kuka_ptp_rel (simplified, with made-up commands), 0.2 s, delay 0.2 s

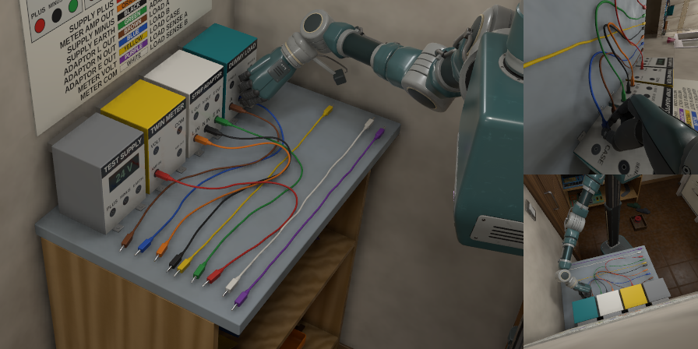R joints 13 47 16 47 86 -64 -147, 502 -597 50, 63 -34 -70, 29 94 -20, 0, tips 20 40 123, 16 59 126, 6 45 63, -10 43 56, -22 42 51. Torso joints 860. Base. Camera 216 921 1104, 12 -76 -63, -98 -20 6

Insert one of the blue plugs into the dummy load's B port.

PTP_REL {A1 -4.23, A2 0.42, A3 1.70, A4 6.17, A5 -0.64, A6 1.39, A7 4.82}
SET_thumb({thumb_x 0.6, thumb_y -12.4, thumb_z 5.1})
SET_index({index_x -2.2, index_y 14.8, index_z 4.9})
